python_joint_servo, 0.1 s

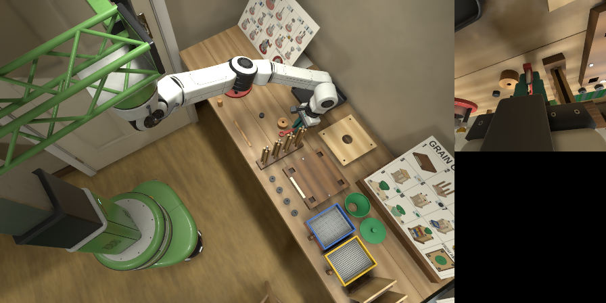R joints -5 67 91 41 -82 -91 -19, 833 -199 56, -32 10 -94, -31 -95 0, 13. Torso joints 510. Base. Camera 295 -491 1203, 19 32 -93, 80 -60 -4
arm.servo_j([-0.091, 1.175, 1.582, 0.715, -1.427, -1.589, -0.332])
arm.gripper.move(0.013)
torso.move(0.510)
base.move(0.000, 0.000, 0.000)

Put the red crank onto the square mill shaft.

arm.servo_j([-0.138, 1.227, 1.561, 0.830, -1.442, -1.667, -0.393])
arm.gripper.move(0.000)
